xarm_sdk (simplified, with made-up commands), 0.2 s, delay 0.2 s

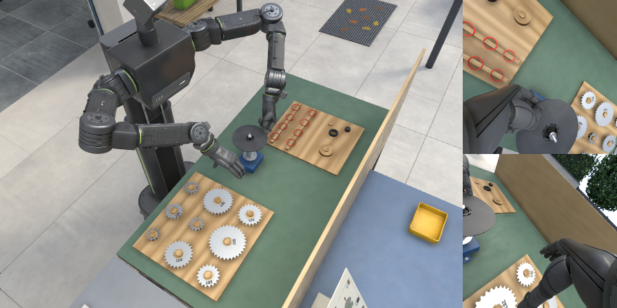R 505 -93 213, 0 0 -100, 90 44 0, 81, tips 13 -10 103, 18 89 104, 3 90 105, -11 90 102, -24 88 86. L 455 143 178, 5 -94 -34, -25 -34 91, 0, tips 19 -56 91, 17 -63 106, 3 -60 104, -8 -27 57, -17 -29 51. Base. Camera 1067 -626 1259, -45 44 -78, 74 67 -4
right.set_servo_cartesian([504.8, -93.3, 213.5, 180.0, -0.1, 116.2])
right.set_gripper_position(850)
right.move_thumb(12.5, -10.4, 103.3)
right.move_index(17.7, 89.0, 104.3)
right.move_middle(3.3, 89.6, 105.3)
right.move_ring(-10.5, 89.9, 102.2)
right.move_little(-23.7, 87.9, 85.7)
left.set_servo_cartesian([455.3, 142.5, 177.8, 110.3, -14.7, -2.6])
left.set_gripper_position(0)
left.move_thumb(19.0, -56.1, 91.5)
left.move_index(17.5, -63.3, 105.9)
left.move_middle(2.9, -59.8, 104.2)
left.move_ring(-8.0, -27.3, 56.7)
left.move_little(-16.7, -28.7, 51.1)
base.move(0.0, 0.0, 0.0)

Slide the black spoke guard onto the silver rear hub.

right.set_servo_cartesian([504.8, -93.6, 213.5, 180.0, -0.1, 116.2])
right.move_thumb(12.5, -10.3, 103.3)
right.move_ring(-10.6, 89.9, 102.2)
left.set_servo_cartesian([454.7, 142.6, 172.7, 110.3, -14.7, -2.6])
left.set_gripper_position(3)
left.move_thumb(18.1, -60.7, 87.6)
left.move_index(17.5, -55.5, 104.7)
left.move_middle(3.2, -54.6, 102.2)
left.move_ring(-8.2, -27.3, 56.8)
left.move_little(-16.3, -28.9, 50.8)
